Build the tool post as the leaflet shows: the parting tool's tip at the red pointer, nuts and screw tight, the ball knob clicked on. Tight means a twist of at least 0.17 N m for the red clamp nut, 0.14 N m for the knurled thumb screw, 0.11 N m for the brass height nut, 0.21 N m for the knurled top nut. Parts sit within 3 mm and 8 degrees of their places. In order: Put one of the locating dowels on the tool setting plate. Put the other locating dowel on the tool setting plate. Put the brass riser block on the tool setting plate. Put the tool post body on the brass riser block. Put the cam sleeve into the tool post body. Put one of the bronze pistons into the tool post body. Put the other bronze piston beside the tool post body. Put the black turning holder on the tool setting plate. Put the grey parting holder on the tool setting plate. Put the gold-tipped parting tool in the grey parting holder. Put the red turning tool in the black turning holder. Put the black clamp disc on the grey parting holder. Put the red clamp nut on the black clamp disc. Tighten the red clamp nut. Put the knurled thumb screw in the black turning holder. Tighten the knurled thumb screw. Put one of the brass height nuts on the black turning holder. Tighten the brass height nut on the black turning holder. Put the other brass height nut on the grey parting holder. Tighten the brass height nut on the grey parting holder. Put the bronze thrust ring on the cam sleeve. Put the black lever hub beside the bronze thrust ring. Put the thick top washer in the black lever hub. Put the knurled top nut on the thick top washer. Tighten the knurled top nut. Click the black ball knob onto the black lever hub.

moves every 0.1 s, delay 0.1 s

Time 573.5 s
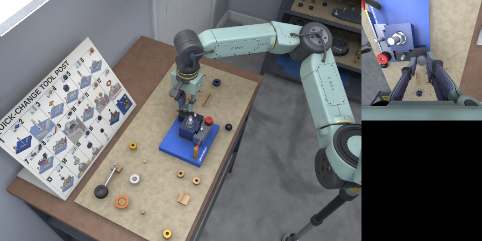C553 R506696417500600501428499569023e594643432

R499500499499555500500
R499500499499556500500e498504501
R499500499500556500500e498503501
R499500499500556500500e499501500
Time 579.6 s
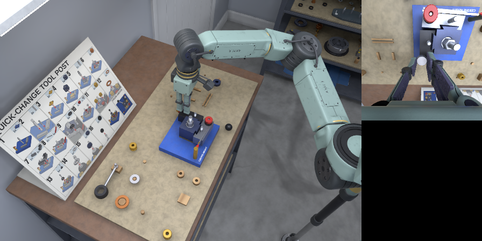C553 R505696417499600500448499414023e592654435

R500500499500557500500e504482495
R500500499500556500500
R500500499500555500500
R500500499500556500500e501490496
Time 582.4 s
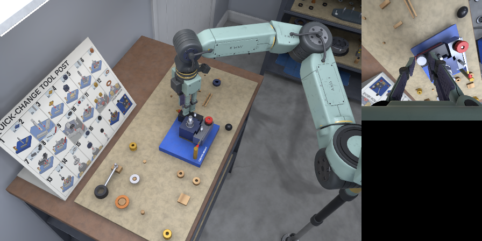C553 R505696417500600500557500418031e594643432

R500500500500476500500
R500500500500453500500
R500501500500446500500e497519507
R500501500500444500500
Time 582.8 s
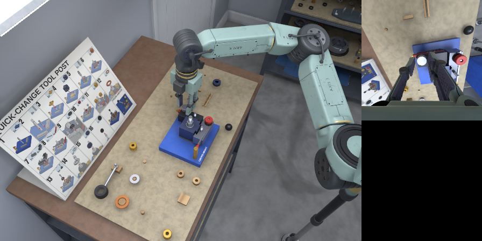C553 R505696417500600500587500451031e594646433

R500500500500445500500
R500500500500445500500
R500500499500444500500e498508502
R500500499500443500500e500500500
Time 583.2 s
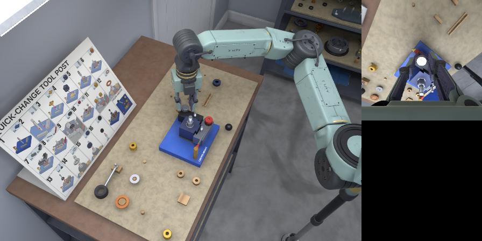C553 R505696417500600500595500532031e592653435

R500500500500445500500
R500500500500445500500e501500500
R500500500500444500500e501496499
R501500500500445500500
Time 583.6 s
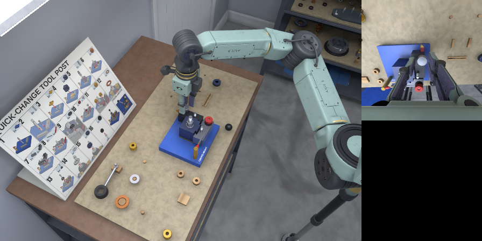C553 R505696417500600500539500592031e592654435

R500500500500444500500e501499500
R500500500500444500500e501497499
R500499500500444500500
R500500500500444500500e500503501
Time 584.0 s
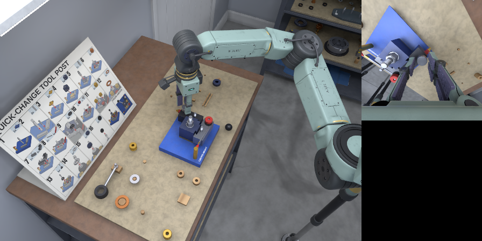C553 R506696417500600500457500590031e592653435

R500501501500444500500e502498500
R501500500500445500500
R500500500500445500500e501499500
R499500500500443500500e501496499
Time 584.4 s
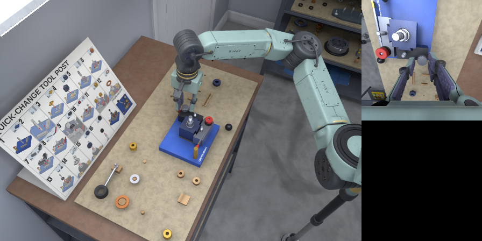C553 R506696417500600500404500529031e592654435

R500500500500443500500
R500500500500444500500e500500500
R500500500500445500500e500496499
R500499500500444500500
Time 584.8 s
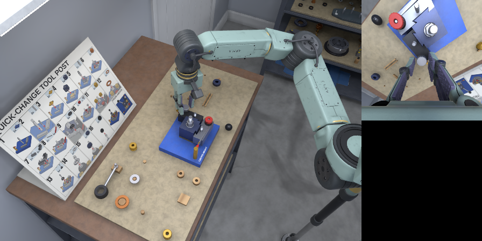C553 R505696417500600500416500446031e592654435

R500500501500445500500e500501500
R500501501500446500500e501496499
R500500500500456500500
R500500500500469500484
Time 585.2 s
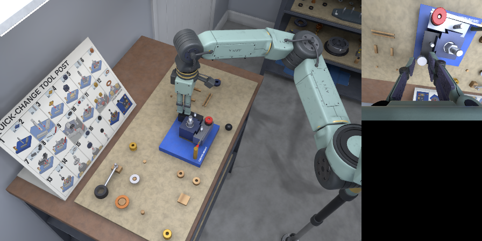C553 R506696417500600500480500402031e592654435

R500500500500483500500
hold
hold
hold
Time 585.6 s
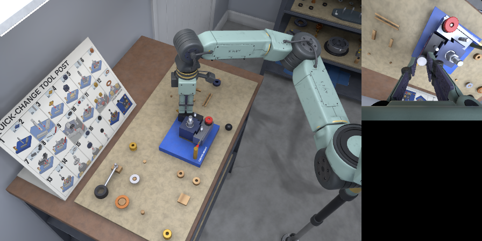C553 R505696417500600500502500400023e592656435

hold
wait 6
R499499500
hold
hold
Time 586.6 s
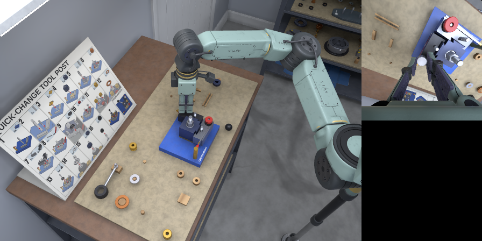C553 R505696417500600500502500400023e592655435

R500499500500523500500
R500499500500546500500
R500499500500553500500
R500499500500553500500
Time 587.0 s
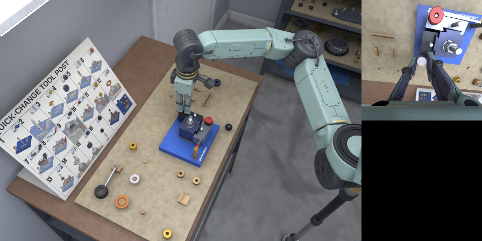C553 R505696417500600500458500409023e592653435

R500499500500554500500
R500499500500555500500
R500499500500554500500
R500499500500554500500e500492497
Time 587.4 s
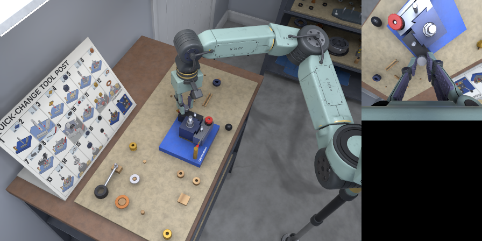C553 R505696417499600500405500468023e594647433

R500499500500555500500e499495498
R500499500500555500500e498499499
R500499500500554500500e498501500
R500499500500555500500e498498499
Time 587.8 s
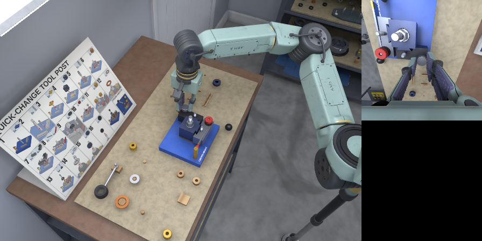C553 R505696417500600500412500548023e594645432

R500499500500555500500e498501500
R500499499500555500500
R500499499500555500500e499498499
R500499499500555500500e498501500
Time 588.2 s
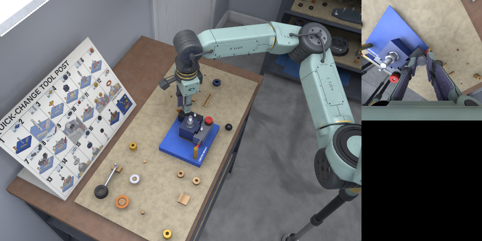C553 R505696417500600501487499599023e594644432

R499499500499554500500e499500500
R499499500499554500500e499502501
R500499500500545500500
R500499499500535500500
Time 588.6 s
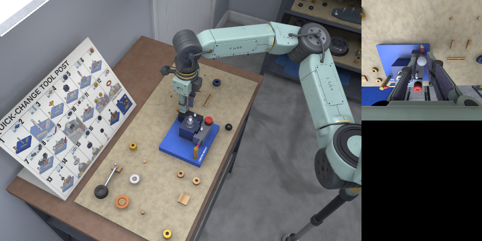C553 R505696417501600500553500585023e594645432

R500499499500531500500e500502501
R499499499499530500500e499509503
R499499499499531501500
R499499499500529501500
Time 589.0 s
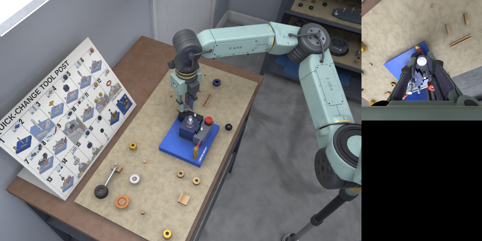C553 R505696417501600500585500553023e594645432

R499499499500519500500
hold
hold
hold
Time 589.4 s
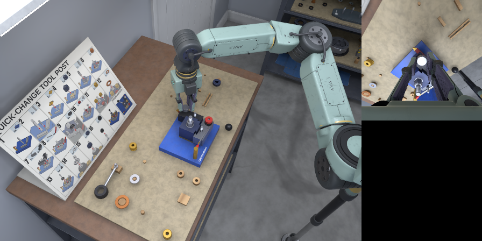C553 R505696417501600500594499533023e594643431

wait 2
R499499500500502501500
R499499500500509501500
R499499500500515500500e499504502
R499499499500512500500
R499499499
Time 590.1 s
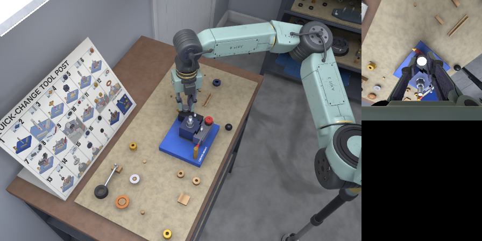C553 R505696417501600500598500522023e594644432

hold
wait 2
R499499499500500501500
R499499499500499501500
R499499499500498500500
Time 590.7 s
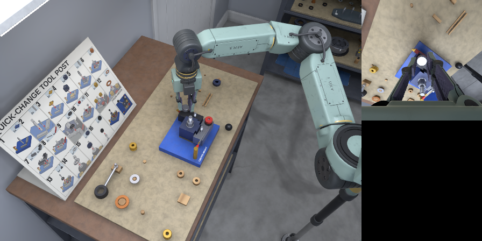C553 R505696417501600500598499518023e594644432

R499499499500498500500
hold
R500499500499499501510
R500499500499499501507
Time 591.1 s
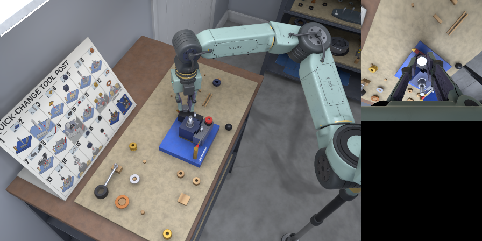C553 R505696417501600500598499520023e593644432

hold
hold
hold
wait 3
R500501500
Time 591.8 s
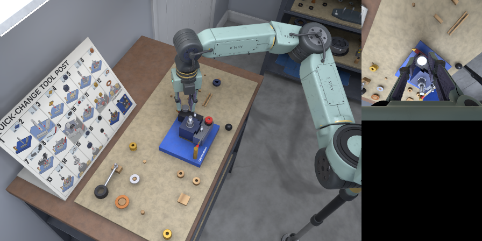C553 R505696417500600499598500521030e594644432

hold
hold
hold
R500493500
R500484500
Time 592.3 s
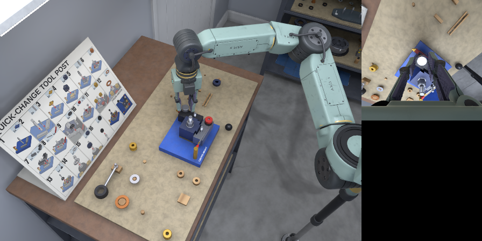C553 R505696417500600499598500521030e594644432

R500472500
R500464500
R499462497
R499467492500499499500
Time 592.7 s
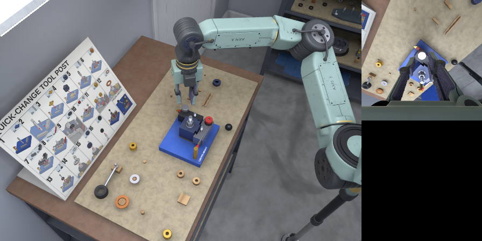C553 R505685417500600499598500521030e594639430

R498477483500497499500
R497490474501495500507
R496504463500493500500e486509501
R495513456500492500500e479519504
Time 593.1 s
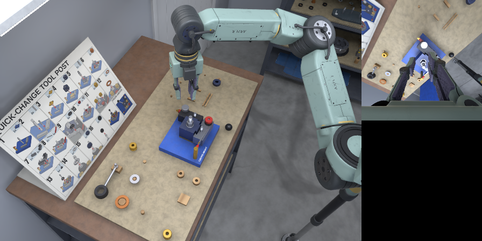C553 R504675410500600500597500525030e591634426

R494518452500492500500e478514501
R494518452500492500500
R495519449499491500500
R495519451499491500500
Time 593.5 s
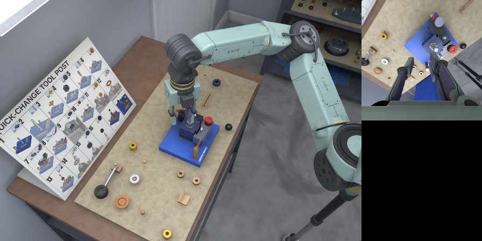C553 R501681390500600500593500537037e581639427

R494519451499491500500
R494518451500492500500
R495518451500492500500e469508486
R495518451499491500500e464521487
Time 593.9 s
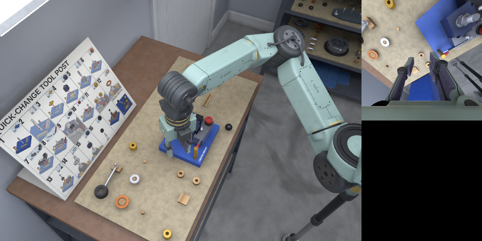C553 R498690368501600500587499548037e569640422

R494519452499492500500e463521484
R494519451499492500500e466512479
R495518451500491501500e469506476
R494518450500491501500
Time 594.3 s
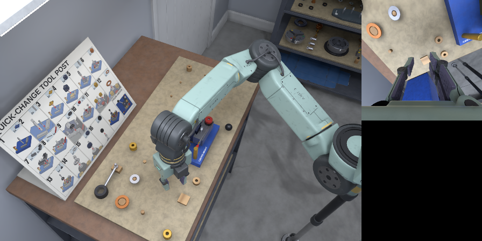C553 R496698346501600500581499559037e554647415

R494519450499492500500
R495518453499492500500
R496515464499493501500
R497511476500496501500
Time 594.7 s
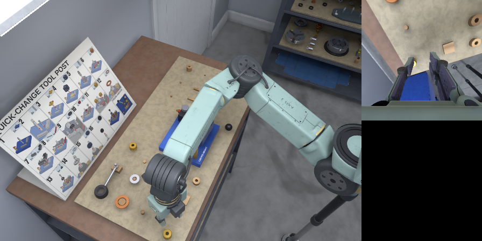C553 R493706325501600500572499569037e540649401

R498506488
R500503496
R500501501499500500500
R500500501
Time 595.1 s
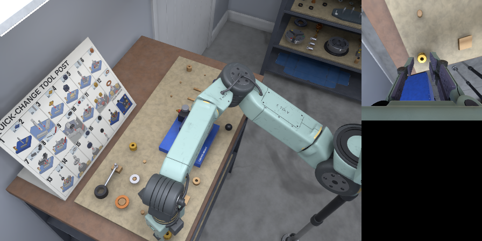C553 R492710318500600500570500572037e536651397

hold
hold
hold
R500502500
R500504500
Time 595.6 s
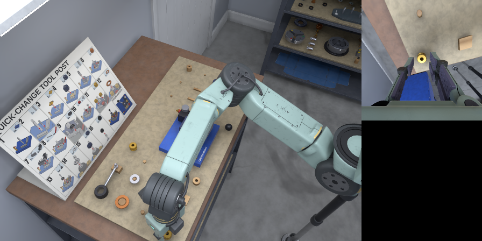C553 R492710318500600500570500572037e536651397

R500506500
R500508500
R500507500
R500505500
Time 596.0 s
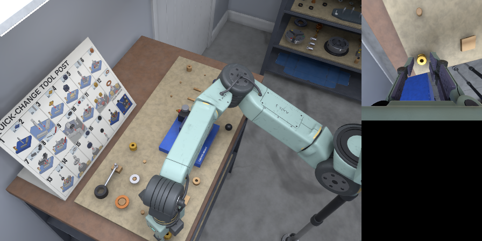C553 R492713318500600500569500572037e536652397

hold
hold
R500500500500500500478
hold
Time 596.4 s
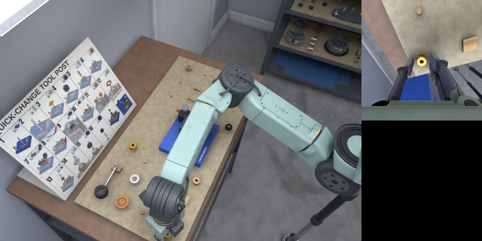C553 R492713318500600500569500572037e536653397

hold
hold
hold
hold
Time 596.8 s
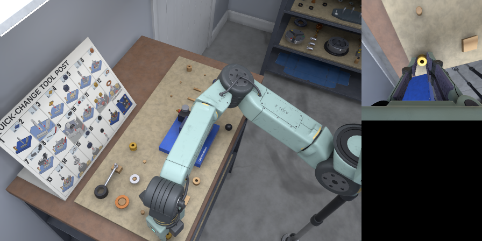C553 R492713318500600500569500572022e536653397

hold
R500500500500500500491
hold
hold
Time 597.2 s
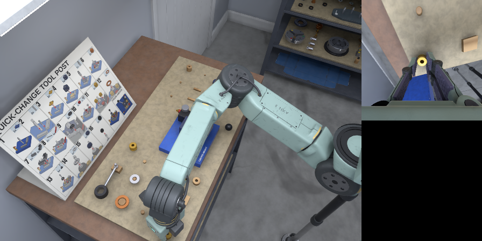C553 R492713318500600500569500572021e536653397

hold
hold
R500493500
R500485501500499500500
R501475503500497500500
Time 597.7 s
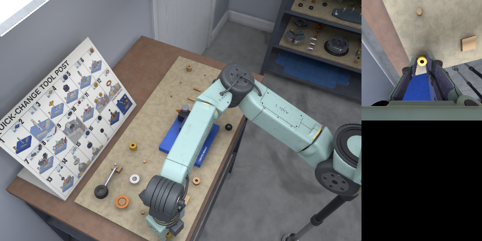C553 R492711318500600500569500572021e536652397

R502468508500494500500
R505470521500485500500e512495514
R508478535500476500500e517503525
R509484544500470499500e521508531
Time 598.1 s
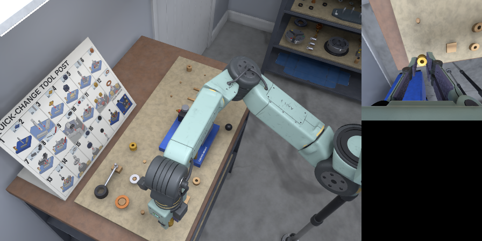C553 R494699325500600500556500583021e540648400

R510485548501466499500
R510486549501465499500
R510486550501465500500e530503529
R511487551500464500500e534498527
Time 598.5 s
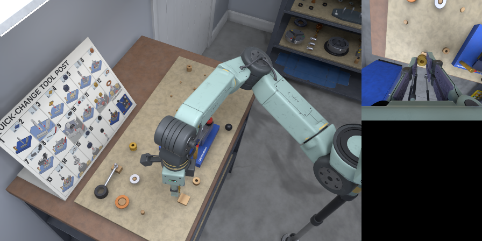C553 R499692348500600500503500600021e554652417

R511486551500464499500e537492524
R511486550501464499500e537491521
R510486549501465500500e537490517
R510487549500465500500e534495515
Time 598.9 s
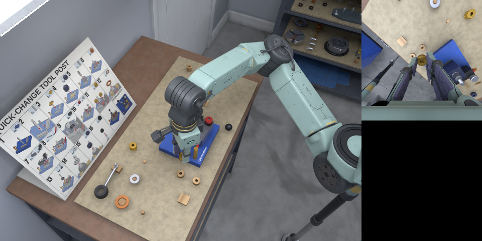C553 R504686368500600500456500590021e567650425

R511486549501465500500e534495513
R511486550501464500500e534491510
R510486550501464499500e531493508
R510488548500466499500e527495506
